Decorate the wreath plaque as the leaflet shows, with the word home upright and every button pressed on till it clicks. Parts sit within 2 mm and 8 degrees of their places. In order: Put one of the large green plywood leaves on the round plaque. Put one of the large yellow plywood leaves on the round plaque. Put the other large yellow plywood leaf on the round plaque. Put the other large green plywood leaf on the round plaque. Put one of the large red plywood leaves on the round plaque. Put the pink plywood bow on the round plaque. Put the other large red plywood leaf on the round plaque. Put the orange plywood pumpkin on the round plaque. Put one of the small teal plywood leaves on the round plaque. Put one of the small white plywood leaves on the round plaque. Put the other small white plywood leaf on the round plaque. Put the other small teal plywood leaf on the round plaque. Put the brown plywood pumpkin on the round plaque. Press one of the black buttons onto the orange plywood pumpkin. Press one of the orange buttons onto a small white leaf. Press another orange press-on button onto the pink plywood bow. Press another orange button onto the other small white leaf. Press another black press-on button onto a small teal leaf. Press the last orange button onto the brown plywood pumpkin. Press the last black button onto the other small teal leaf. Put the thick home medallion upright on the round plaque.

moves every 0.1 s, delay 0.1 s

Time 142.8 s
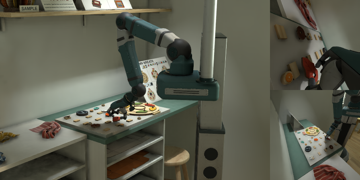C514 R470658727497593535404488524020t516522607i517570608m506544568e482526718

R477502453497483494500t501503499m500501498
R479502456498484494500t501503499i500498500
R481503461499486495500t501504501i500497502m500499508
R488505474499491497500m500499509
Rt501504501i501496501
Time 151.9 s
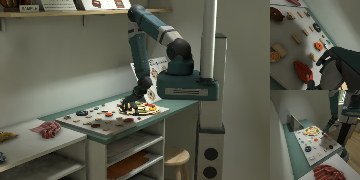C514 R489657738508599511423500563027t516517607i516576607m506543574e498517730

Rt500499501i499501502
Rt501495508i498507510
Rt502486515i498518516
Rt499477515i500522513
Rt499477508i501516506
hold
Rt499494499i501504499
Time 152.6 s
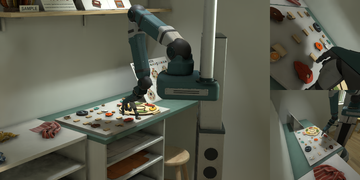C514 R489657738509599511423500563063t516494624i515601625m506543574e498517730

hold
hold
R500498499498503502500t500499500
R499495499496507504500
R499492498494513507500
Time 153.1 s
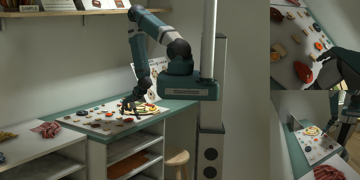C514 R489656738508599510424500565071t516488623i516605624m506543574e499517730

R498489497492518511500
R498488497491521512500
R498488497491520512500
R499491497493515509500
R499494499496510506500
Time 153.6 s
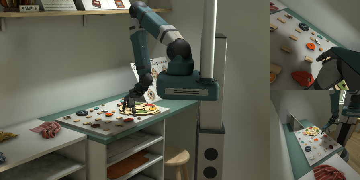C514 R487651736491599495447499585072t516487623i516605624m506543574e501512728

R500497499498505503500
hold
hold
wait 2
Rt499514502i499482502
hold
